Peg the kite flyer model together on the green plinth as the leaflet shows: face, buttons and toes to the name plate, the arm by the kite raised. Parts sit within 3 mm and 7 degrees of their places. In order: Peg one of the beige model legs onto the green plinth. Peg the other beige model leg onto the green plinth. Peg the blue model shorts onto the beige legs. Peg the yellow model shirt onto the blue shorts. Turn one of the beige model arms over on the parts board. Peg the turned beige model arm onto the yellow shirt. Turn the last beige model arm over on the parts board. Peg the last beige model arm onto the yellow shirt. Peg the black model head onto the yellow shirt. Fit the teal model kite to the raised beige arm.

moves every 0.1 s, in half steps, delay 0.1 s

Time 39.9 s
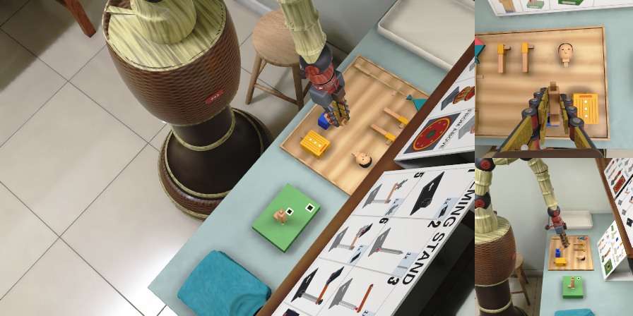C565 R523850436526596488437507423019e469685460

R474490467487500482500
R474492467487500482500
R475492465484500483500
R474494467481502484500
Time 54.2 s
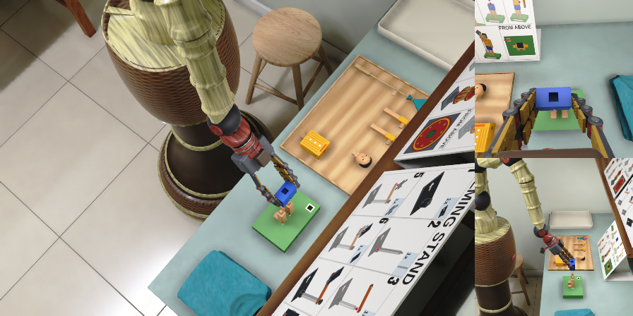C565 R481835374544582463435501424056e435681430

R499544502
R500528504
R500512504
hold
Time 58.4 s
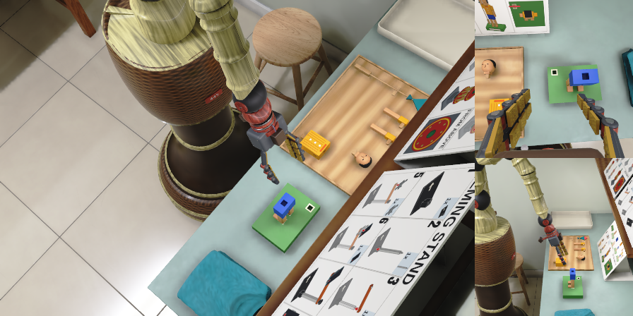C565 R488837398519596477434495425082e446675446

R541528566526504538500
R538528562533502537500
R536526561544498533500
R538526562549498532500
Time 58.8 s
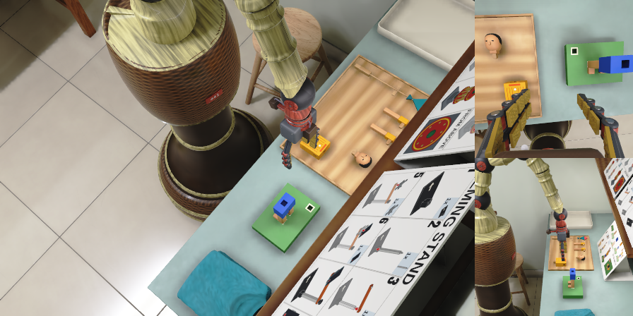C565 R496843411492600500434495425082e465680442

R541524561543498535500
R539526560536498536500
R537530559534500535500
R530538547529502526500
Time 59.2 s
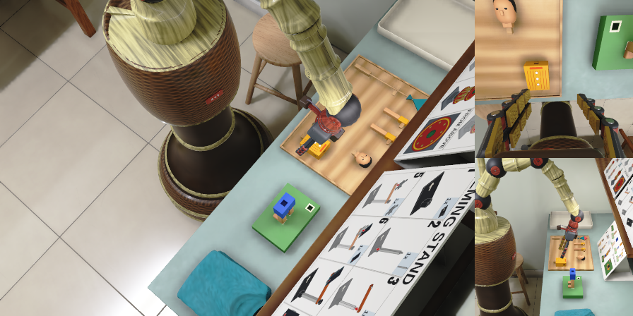C565 R505849423467591526436499423082e481696438

R518552527518502514500
R504554513508502506500
R497540505
R499520502
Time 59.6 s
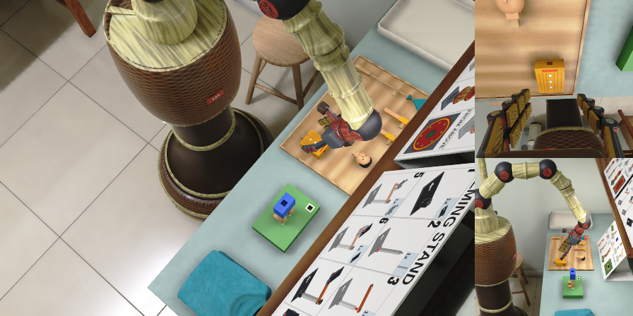C565 R507859427460585534435500424082e488710435

R499506502
R497500501
hold
hold
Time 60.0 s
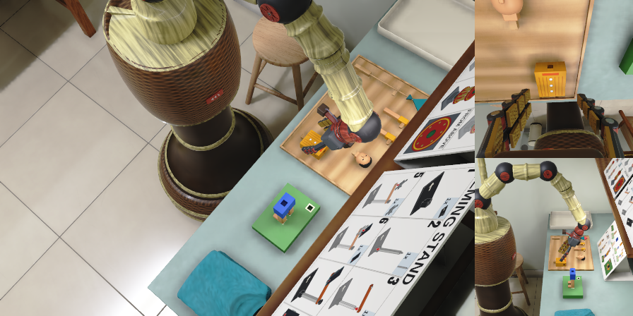C565 R507860427461586534435500424082e488710435

hold
R500508504
R502520505501500498500
R501536507
R501544503501500498468
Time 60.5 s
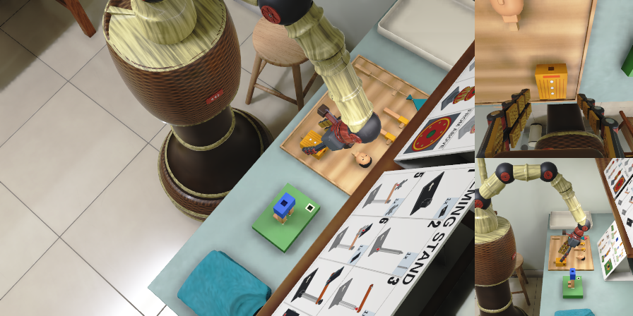C565 R508863428461586534435501424082e490714434

R499542502
R499530502498500499500
R497514501
hold
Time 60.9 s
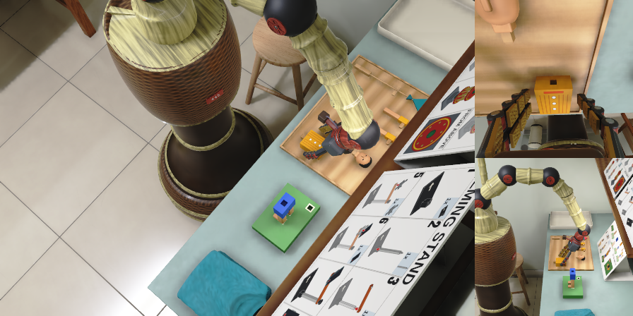C565 R508872428461586534435500424082e491720434

hold
hold
hold
hold
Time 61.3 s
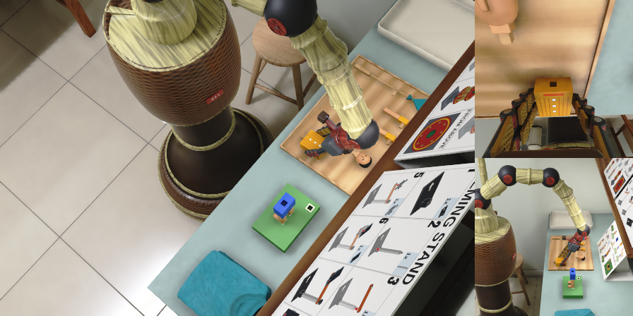C565 R508872428461586533435500424058e491720434

hold
hold
R497486501500500500490
R497472501
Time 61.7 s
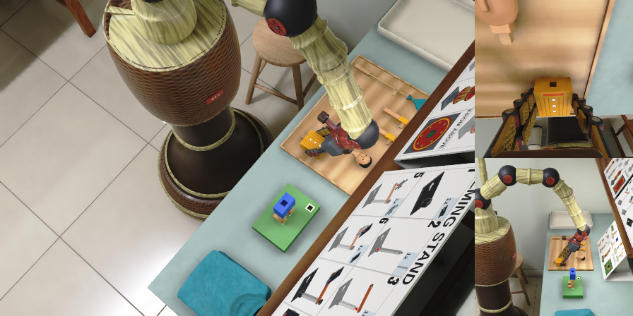C565 R508872428461586534435500424057e491720434

R497448501
R497424501
R496400498499500497500
R495388493496500495500
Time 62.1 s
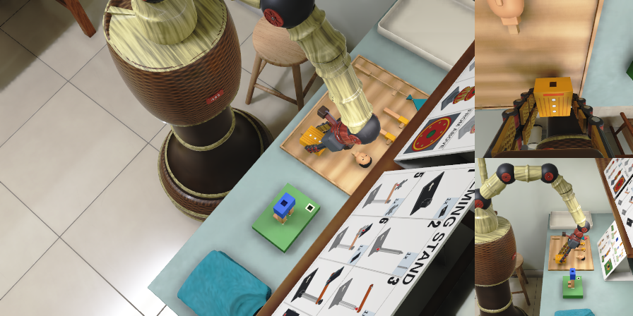C565 R508860428462586533435500424057e487707436

R486400479485500486500
R477422466472498475500
R473446457468498466500
R473462452468500461500
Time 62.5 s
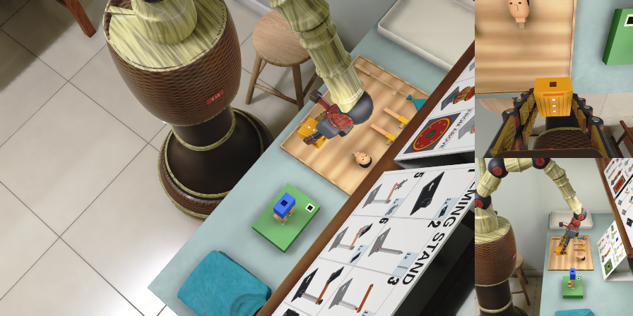C565 R505842423475595520435499424057e474685442

R473470451469500460500
R473472451467500459500
R472472450464500461500
R471470452463502463500
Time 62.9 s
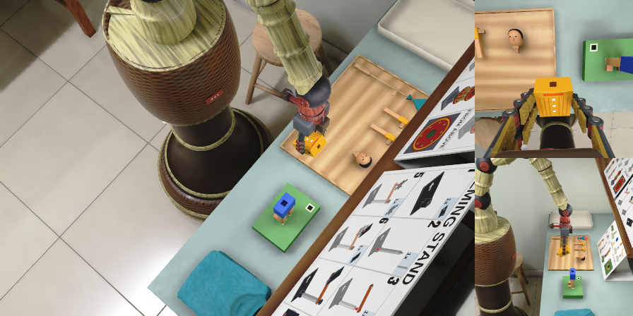C565 R500837412504600497435500424057e458673446

R473468452463502463500
R472470450463502463500
R470470449461504467500
R468468443457506469500
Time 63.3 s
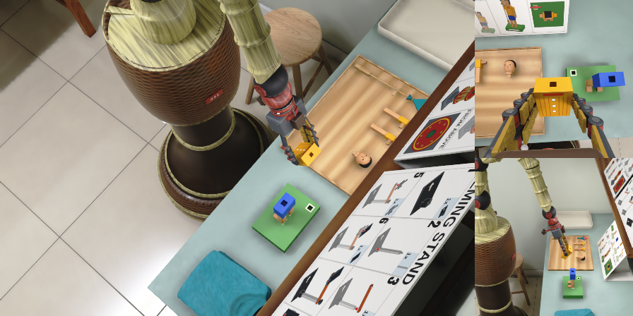C565 R495831402529591471434498425057e446670450

R463464441455508470500
R459462434457510469500
R455456425466502465500
R453458420477492461500
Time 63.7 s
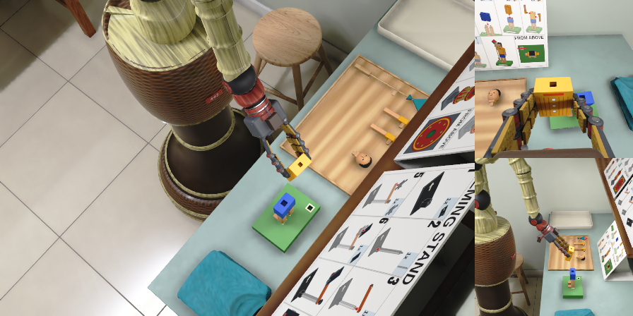C565 R488824389545570445428492431057e438674446

R455474430486484466500
R460498446491484473500
R476528468495490484500
R490548488
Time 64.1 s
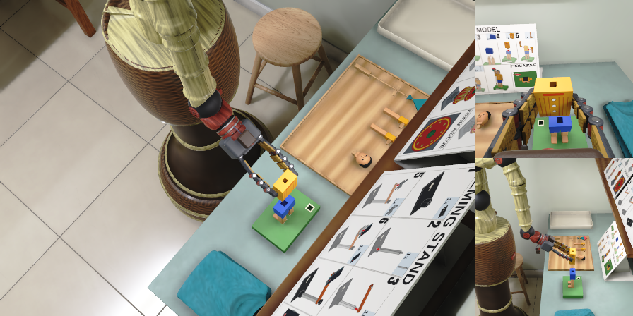C565 R480821375565552445435501424057e427683432

R498546499
R501530503
R498512504
R498502504
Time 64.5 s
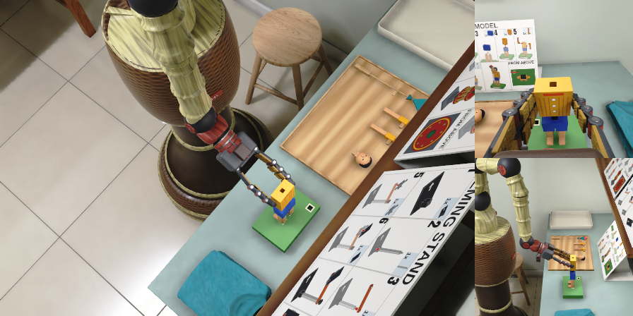C565 R479829375566551445435501424057e428690428

hold
hold
hold
R499502502
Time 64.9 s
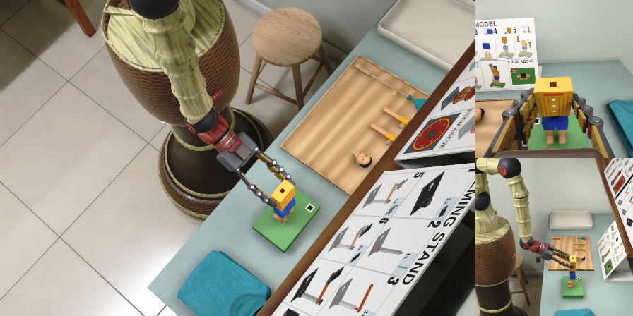C565 R479830375565552445435501424057e428690428

R499506502
R499508502
R498506499
R497508501
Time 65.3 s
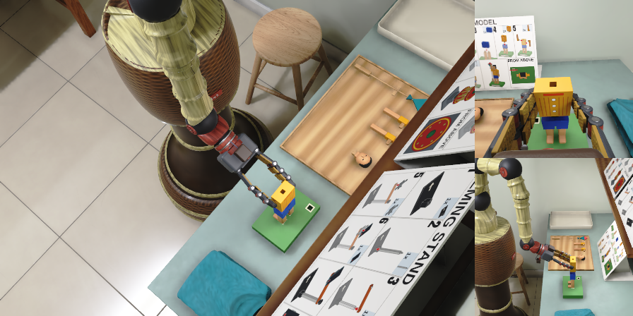C565 R479832374565552445435501424057e429692426

R498508504
R498508504
R499508502
R499506502
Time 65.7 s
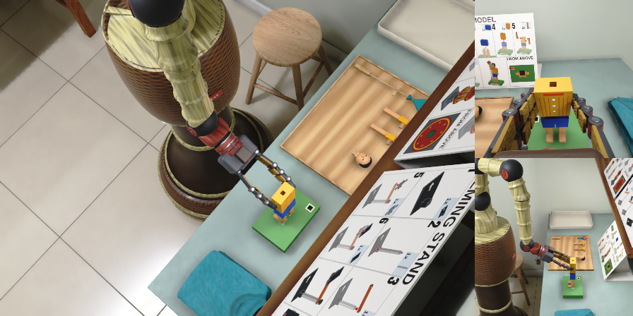C565 R479834375565552445435501424057e429694425

R499502502
R497502501
R497502501
R499502502
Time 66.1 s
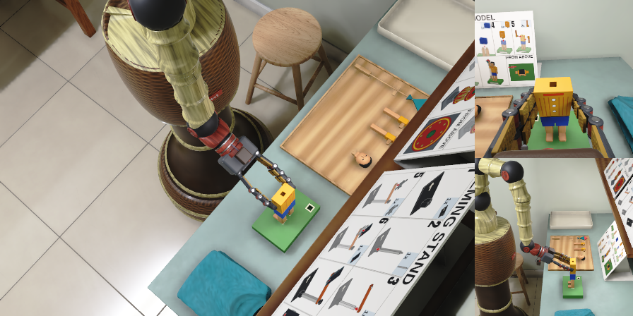C565 R479836375565552445435501424057e429696424

R499502502
hold
R498500504500502500500
Re514500464
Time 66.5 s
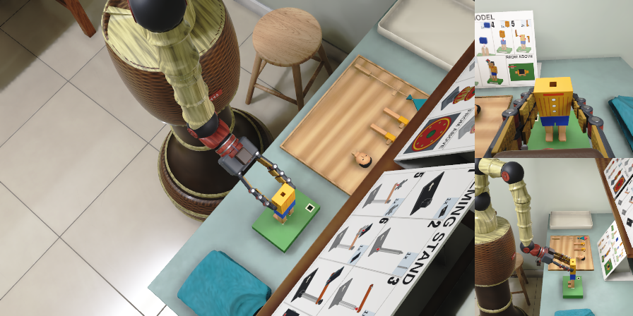C565 R479836375565551444435501424057e430696424

hold
hold
hold
R499496502
hold
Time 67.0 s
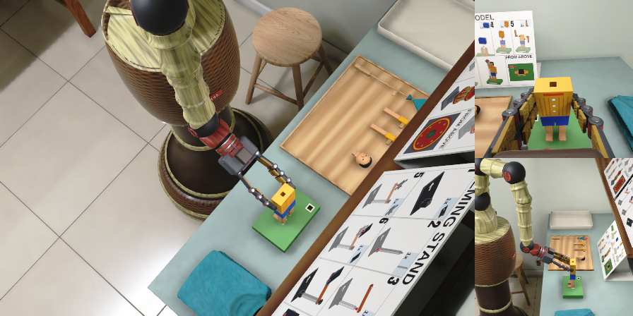C565 R479836375565551444435501424057e431696422

hold
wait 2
R497496501500500500512
hold
hold
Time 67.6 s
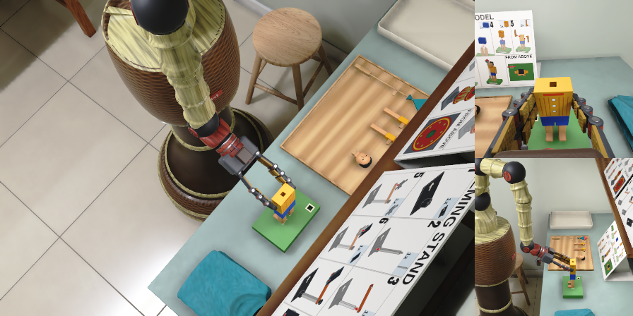C565 R479836375565552444434501424057e431696422

hold
hold
hold
R498496504
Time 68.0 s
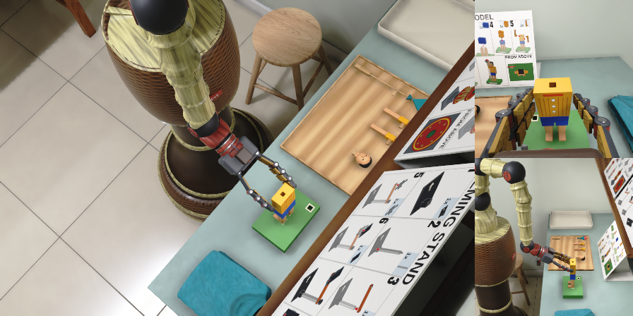C565 R479836374565552444434501424069e430696422

R491492509
R482486518
R469476527
R462464535
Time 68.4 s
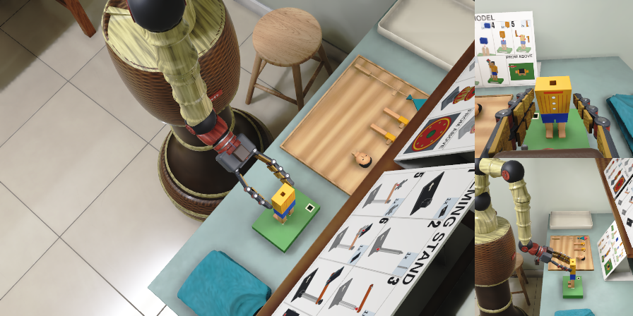C565 R476833378565552444434501424069e428693424

R462446535
R478440538500498500470
R521460556504498506500
R566490574510500512500
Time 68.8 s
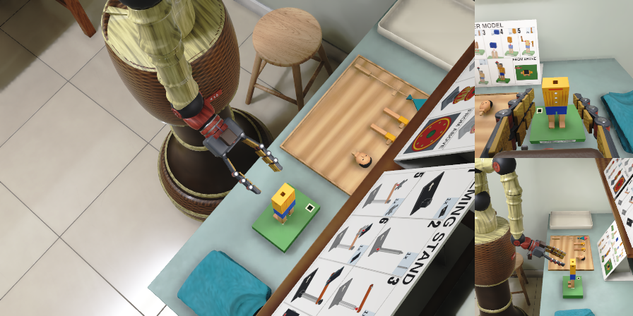C565 R472824386564553445435500424069e425682432

R592514585513500514500
R598526586513498514500
R595530582512498513500
R594530579512498513500
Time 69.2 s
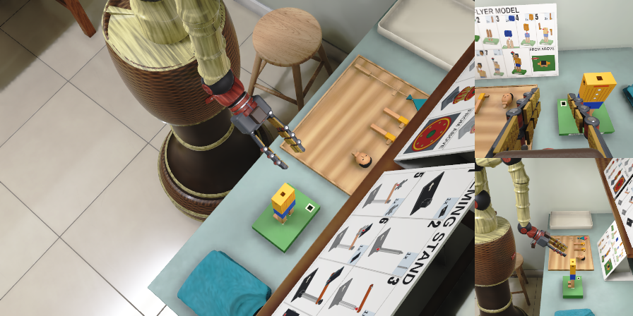C565 R492829403558564450435500424041e445680445

R593532577513498514500
R596534571513498514500
R598534568513500514500
R601536567512500513500
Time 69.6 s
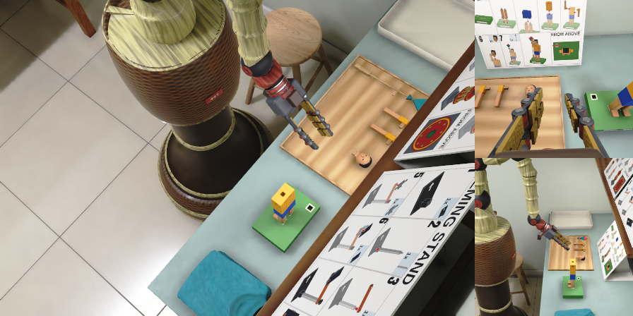C565 R512837418551574455434500425039e463682457

R602536563512498511500
R602538561512498511500
R602538556512498511500
R600538555512498511500
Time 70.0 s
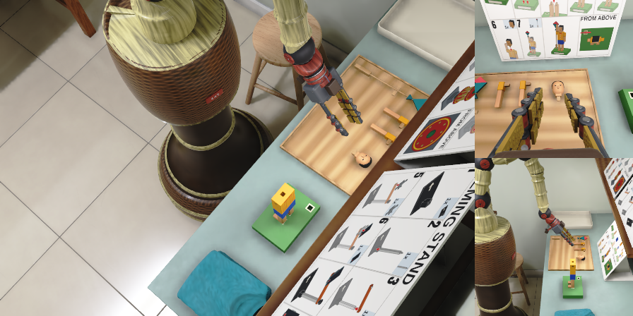C565 R534846431544581462434500425039e478688466

R595540551512498511500
R583544544511498510500
R558552532508498506500
R533554519505498503500
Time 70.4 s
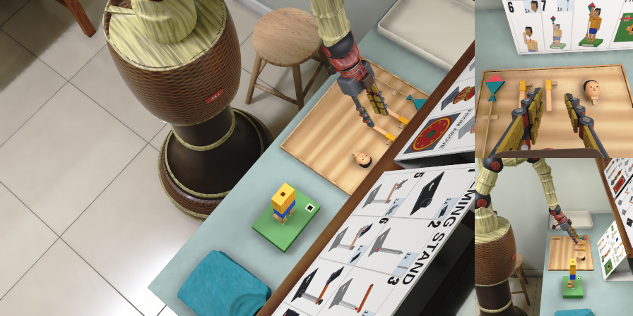C565 R552856440537587468435500424039e492696471

R510542507
R498526499
R495510497
hold
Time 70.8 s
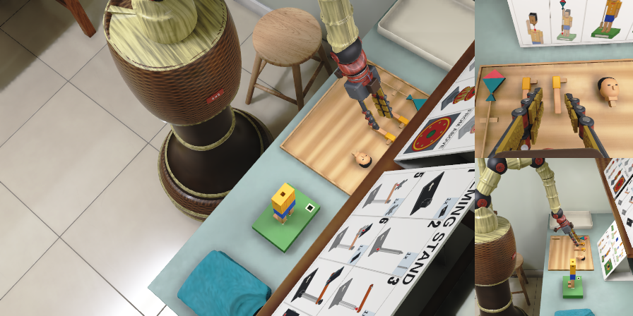C565 R554864441537588469435500424039e495703470

hold
hold
R495506497
R494516495
R492530494
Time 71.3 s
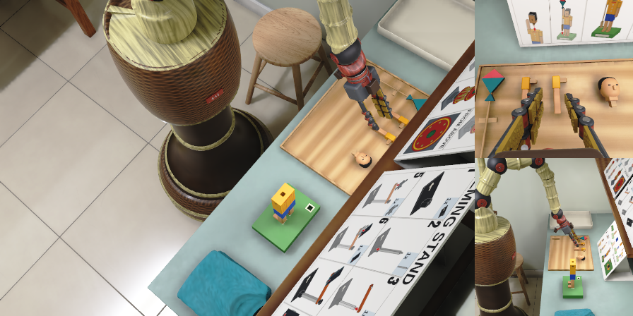C565 R553865441537587469435501424039e495705470

R494536495500502500470
R494534499
R497524501
R496510503
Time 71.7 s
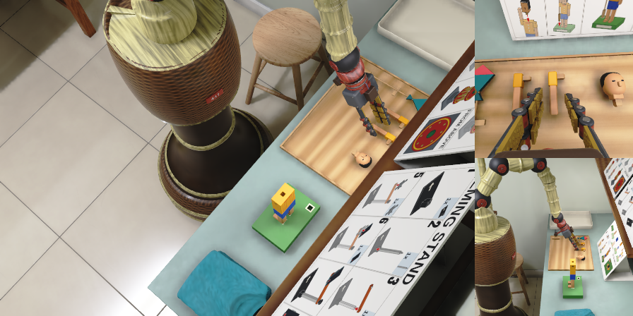C565 R553872440537588469435500424039e497711469

hold
hold
R496498498
hold
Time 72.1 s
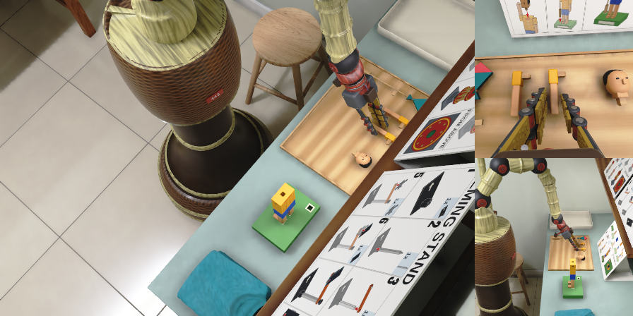C565 R553873440537588469435501424017e497712469

hold
hold
hold
R497486501500498500500
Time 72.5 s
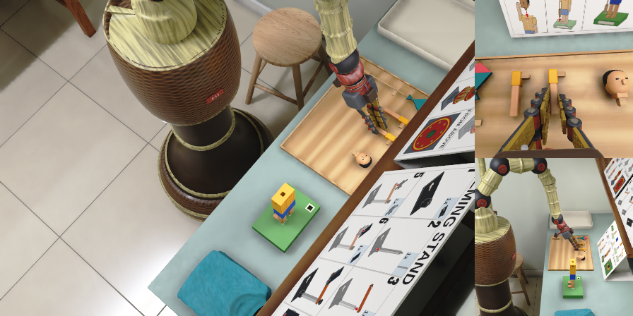C565 R553873440537588469435500424014e497712469

R497472501503498499500
R496446500508494502500
R489430499515492505500
R465426489522492514500
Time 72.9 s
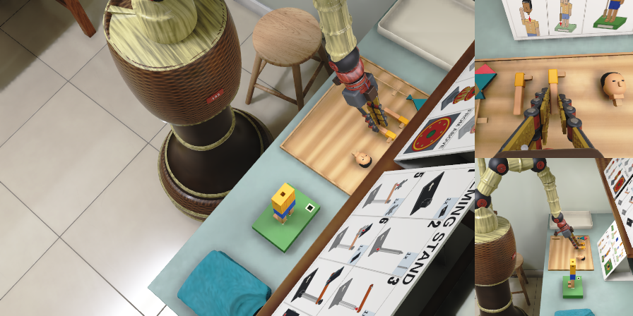C565 R553866440537589473437503422014e493703467

R435440478528494521500
R421462471529494526500
R418482472530492529500
R430496478524494532500
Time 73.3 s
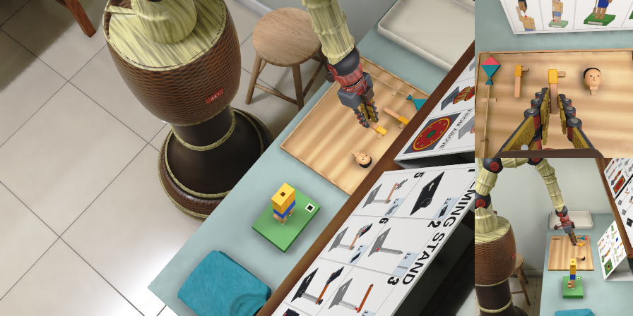C565 R541856436524597492440509420014e485691456

R446498484514496534500e532494458
R454498488505498534500
R457496487506498537500
R454494488513498545500
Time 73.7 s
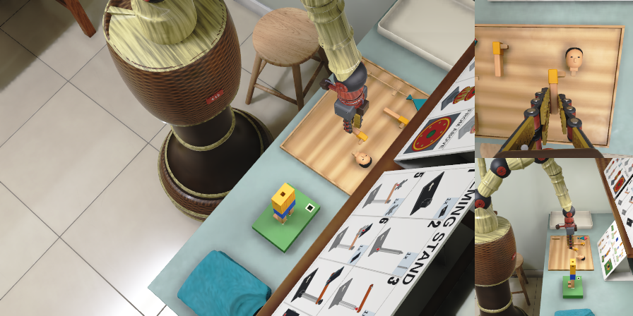C565 R531856433502600503441503419014e490691450

R458494485519496550500
R468496488524494550500
R475496492527494548500
R479496496528496546500
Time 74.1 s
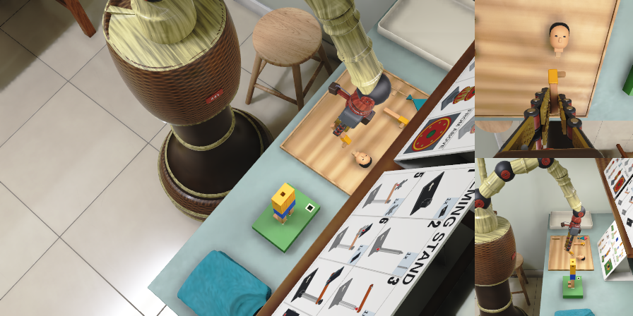C565 R524855431468593517444496417014e496703444

R482494500528496546500
R483494503529494544500
R484496501529494544500
R485498499530496542500
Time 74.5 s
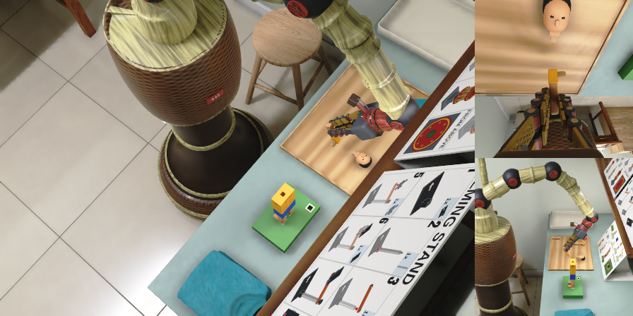C565 R521854430440573533449496414014e503724439

R485506499526498538500
R488522501518498527500
R489534504510498516500
R492532503505498507500
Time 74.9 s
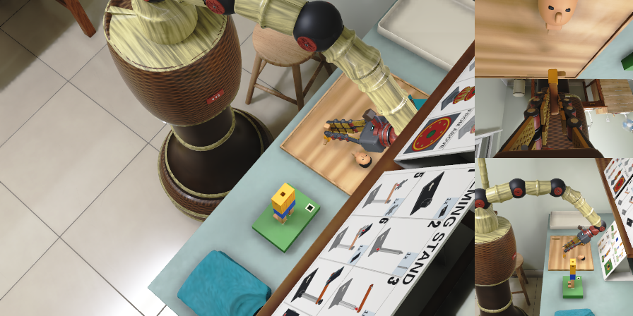C565 R519857430425552541451498413014e506747437

R495522502
R497510501
hold
hold
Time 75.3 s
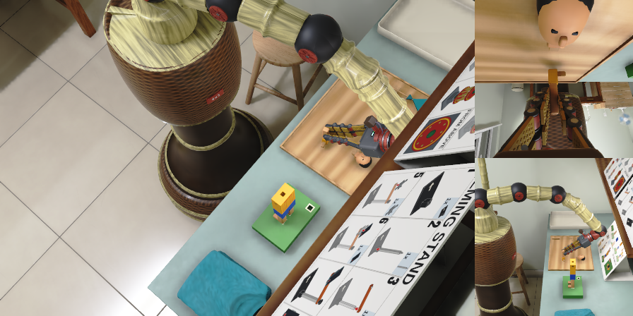C565 R519862430424549541452499412014e506752437

hold
hold
R496500500503500499500
R496502500
R496504500
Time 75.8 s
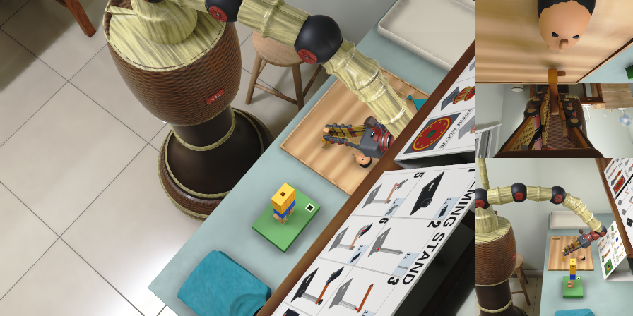C565 R519862430424549542452500412014e505753437

R498504499
R497506501
R496506500
R495496502
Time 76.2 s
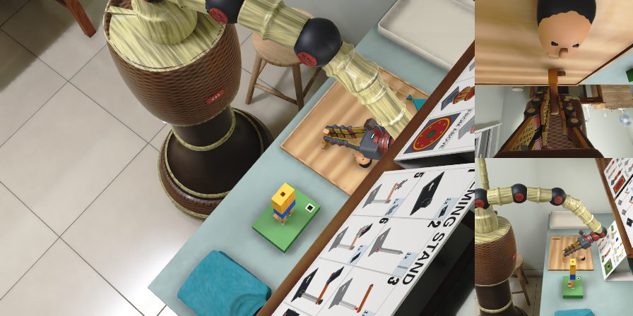C565 R519863430424549542452500412014e505755437

hold
hold
R497496501
hold
hold
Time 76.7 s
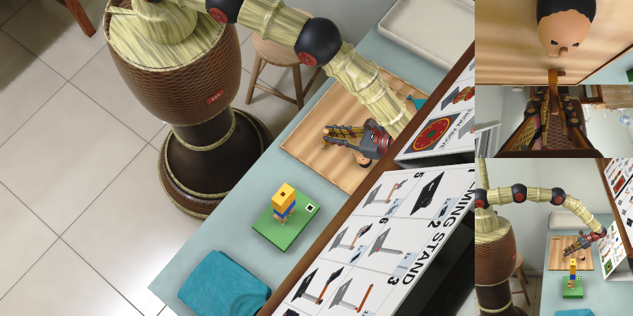C565 R519863430424549542452500412014e505754437

R496496500500500500523
hold
hold
R496496503
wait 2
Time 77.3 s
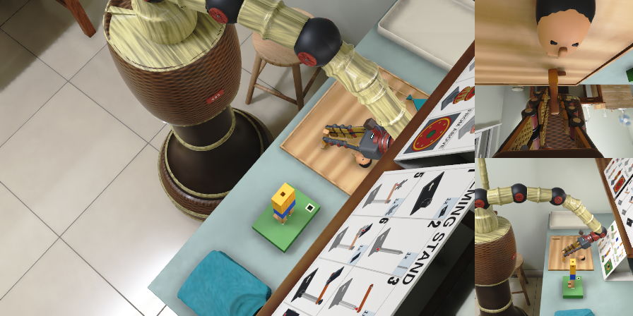C565 R519863430424549542452500412027e505754437

hold
hold
hold
R497496501498500495500
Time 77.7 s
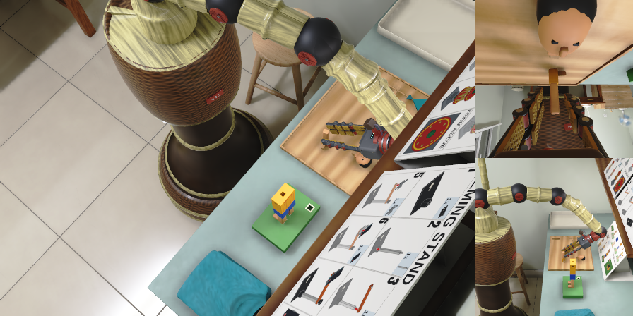C565 R519863430424549542452500412037e505754437

R495496502495500488500
R495492502490500479500
R495492502485500472500
R495490502478500460500
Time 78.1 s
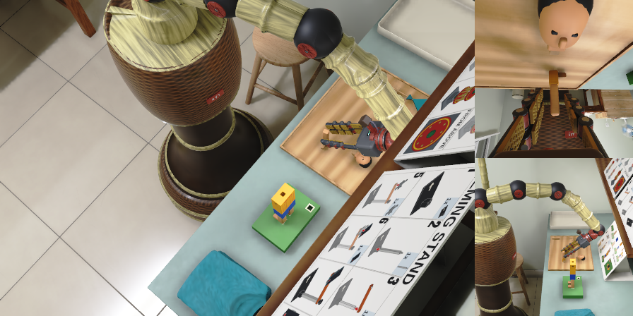C565 R518863430431561538452500412037e505740437

R492490503473500451500
R494488504472500445500
R493488505470500444500
R494490504469500442500
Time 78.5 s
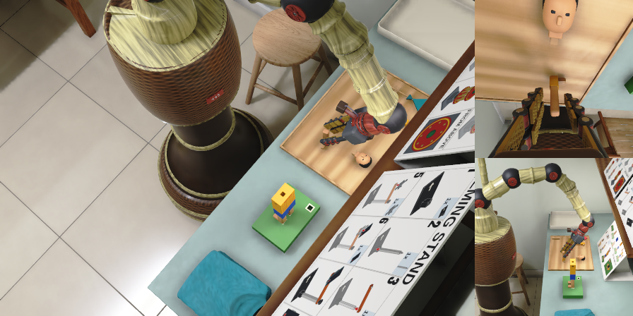C565 R517862431459588523452500413037e497710441

R494492504469500442500
R493496505469500442500
R493496505468500443500
R491498504466500443500
